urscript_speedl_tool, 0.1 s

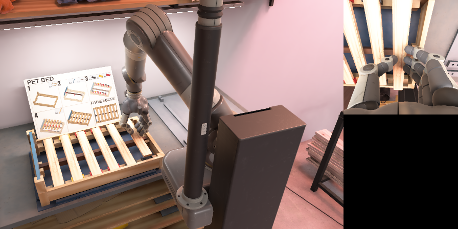R -139 799 1111, -2 100 3, 89 1 45, 15, tips 0 -20 176, 30 18 178, 0 18 178, -30 18 178. Base. Camera 919, 2 54 84, 100 -3 0

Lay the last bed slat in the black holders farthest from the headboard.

speedl(in_tool([-0.002, -0.002, 0.027, 0.00, 0.00, 0.00]), a=5)
rq_move(255)
set_thumb([0.000, 0.000, 0.000])
set_index([0.000, 0.000, 0.000])
set_middle([0.000, 0.000, 0.000])
set_ring([0.000, 0.000, 0.000])
set_base([0.000, 0.000, 0.00])
